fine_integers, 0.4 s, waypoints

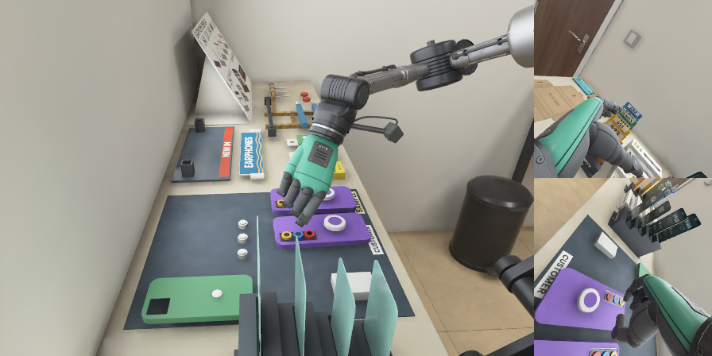R 514 -159 40, 30 -15 -94, 30 95 -5, 13, tips 17 27 106, 17 67 108, 7 43 74, -10 40 66, -22 39 59. L 397 436 241, 76 -60 -24, -63 -78 -3, 96, tips 15 12 123, 21 -106 124, 4 -106 125, -13 -107 122, -28 -104 102. Base. Camera 592 375 431, -3 -86 -51, -100 5 -1
51423,-15867,4032,4118,27799,-1459,1342,1744,2678,10619,1738,6721,10828,667,4318,7369,-1017,3980,6565,-2168,3877,5931,39667,43632,24068,20789,-7613,16384,9600,1503,1197,12309,2112,-10565,12424,398,-10618,12530,-1257,-10691,12154,-2814,-10439,10221,0,0,0

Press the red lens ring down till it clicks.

51623,-15876,5432,4133,27816,-1428,2969,1490,1289,11120,1585,8085,11157,667,4323,7292,-1022,3987,6551,-2122,3902,5882,39675,43636,24028,20790,-7608,16382,9600,1502,1195,12310,2112,-10562,12425,398,-10616,12531,-1257,-10692,12153,-2813,-10438,10222,-43,-33,0
